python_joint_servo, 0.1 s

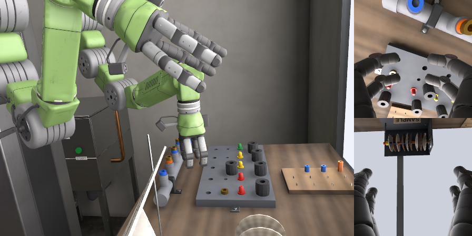R joints 30 -4 53 101 66 -120 -64, 568 -363 367, 82 0 -57, 0 100 0, 126, tips 18 -74 147, 18 74 147, -18 74 147, -18 -74 147. L joints -34 13 27 71 123 145 86, 474 -64 73, -1 0 -100, -34 94 1, 40, tips 18 28 131, 18 -28 131, -18 -28 130, -18 28 131. Torso joints 736. Base. Camera 613 -794 409, -22 94 -26, 97 20 -10
right.servo_j([0.527, -0.077, 0.925, 1.758, 1.143, -2.100, -1.117])
right.gripper.move(0.126)
right.move_thumb(0.018, -0.074, 0.147)
right.move_index(0.018, 0.074, 0.147)
right.move_middle(-0.018, 0.074, 0.147)
right.move_ring(-0.018, -0.074, 0.147)
left.servo_j([-0.586, 0.235, 0.466, 1.231, 2.140, 2.524, 1.502])
left.gripper.move(0.040)
left.move_thumb(0.018, 0.028, 0.131)
left.move_index(0.018, -0.028, 0.131)
left.move_middle(-0.018, -0.028, 0.130)
left.move_ring(-0.018, 0.028, 0.131)
torso.move(0.736)
base.move(0.000, 0.000, 0.000)

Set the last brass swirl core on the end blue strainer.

right.servo_j([0.528, -0.079, 0.927, 1.759, 1.146, -2.102, -1.116])
left.servo_j([-0.564, 0.434, 0.324, 1.070, 2.301, 2.307, 1.412])
left.move_index(0.018, -0.027, 0.131)
